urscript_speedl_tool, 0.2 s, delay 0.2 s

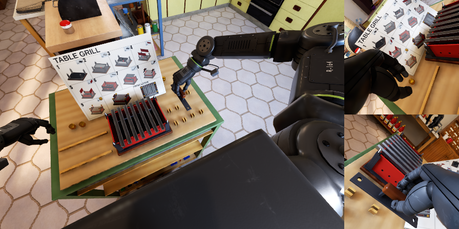R 38 476 399, -6 100 -3, -90 -7 -44, 12, tips 12 26 104, 20 50 105, 6 50 105, -8 34 48, -18 34 44. L -396 414 166, 2 99 10, -17 10 -98, 17, tips 12 -24 105, 20 -54 106, 5 -54 106, -8 -34 55, -18 -33 50. Base. Head -25 59. Camera 627, 0 86 51, 100 0 0

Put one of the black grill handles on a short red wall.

speedl(in_tool([0.034, 0.175, -0.018, 0.00, 0.00, 0.00]), a=5) # right
rq_move(255) # right
set_thumb([0.000, 0.000, 0.000]) # right
set_index([0.000, 0.000, 0.000]) # right
set_middle([0.000, 0.000, 0.000]) # right
set_ring([0.000, 0.000, 0.000]) # right
set_little([0.000, 0.000, 0.000]) # right
speedl(in_tool([-0.002, 0.001, 0.001, 0.00, 0.00, 0.00]), a=5) # left
rq_move(202) # left
set_thumb([0.000, 0.000, 0.000]) # left
set_index([0.000, 0.000, 0.000]) # left
set_middle([0.000, 0.000, 0.000]) # left
set_ring([0.000, 0.000, 0.000]) # left
set_little([0.000, 0.000, 0.000]) # left
set_base([0.000, 0.000, 0.00])
set_head([0.00, 0.00])
